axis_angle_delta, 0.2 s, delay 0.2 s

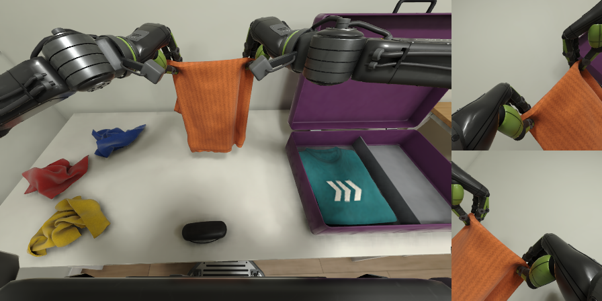R 542 -54 481, 60 26 -76, 69 33 65, 1, tips 21 31 123, 22 49 125, 3 45 124, -12 47 121, -28 49 109. L 540 126 471, 59 -24 -77, -72 28 -64, 4, tips 13 -28 123, 21 -47 125, 5 -47 126, -13 -48 122, -28 -49 110. Base. Head 0 52. Camera 100 3 675, 61 0 -79, 0 -100 0

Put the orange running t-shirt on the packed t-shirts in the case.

right position: -0.1 -0.2 0.1; rotation: 0.77 -0.52 0.38 0.1; gripper: 0.0; thumb: -0.1 3.4 -1.6; index: -0.3 -2.3 -1.2; middle: 0.2 -0.8 -0.5; ring: 0.0 0.0 0.0; little: 0.0 0.1 0.0
left position: -0.1 -0.1 0.1; rotation: -0.42 -0.91 -0.04 0.1; gripper: 0.0; thumb: 0.7 -3.7 -1.6; index: -0.2 2.0 -1.1; middle: 0.0 1.1 -0.7; ring: 0.0 0.1 -0.1; little: 0.0 0.0 0.0
base: -1.1 -10.6 0.5
head: -0.1 0.1
